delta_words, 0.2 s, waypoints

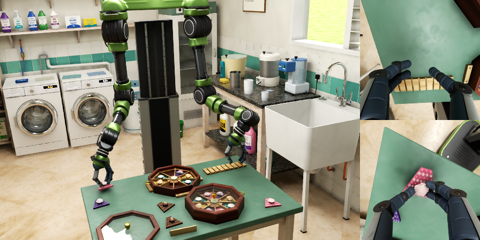R -422 883 1628, 0 100 0, 64 -1 77, 20, tips 0 -18 145, 12 19 147, -12 19 146. L 256 823 1703, -1 100 0, -98 -1 -20, 36, tips 0 27 146, 12 -26 147, -12 -26 146. Base. Camera 1747, -1 33 94, 100 4 0

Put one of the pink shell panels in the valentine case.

R right 24 up 36 away 7 cw 14 close 15t500505498i500496499m500497499 L right 0 open 1t500499500i500500500m500499500 B500500500
